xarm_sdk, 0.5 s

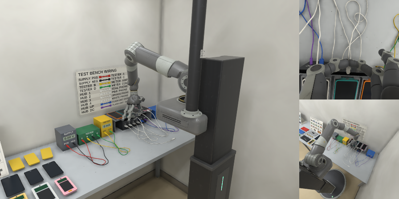R 630 -85 111, -18 9 -98, -9 99 10, 0, tips 0 -13 158, 30 94 176, 0 7 161, -30 102 174. Base. Camera -559 854 721, 71 -64 -30, -67 -74 1
arm.set_servo_cartesian([629.9, -85.2, 111.0, 174.0, -10.0, -173.8])
arm.set_gripper_position(0)
arm.move_thumb(0.0, -12.8, 158.0)
arm.move_index(30.3, 94.4, 175.8)
arm.move_middle(0.0, 6.6, 160.6)
arm.move_ring(-30.3, 101.6, 174.2)
base.move(0.0, 0.0, 0.0)

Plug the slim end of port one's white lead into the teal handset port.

arm.set_servo_cartesian([642.4, -86.0, 112.1, 186.7, -10.8, -172.9])
arm.move_thumb(0.0, -4.0, 152.8)
arm.move_index(30.3, 94.5, 175.8)
arm.move_middle(0.0, -8.1, 151.3)
arm.move_ring(-30.3, 107.7, 170.6)
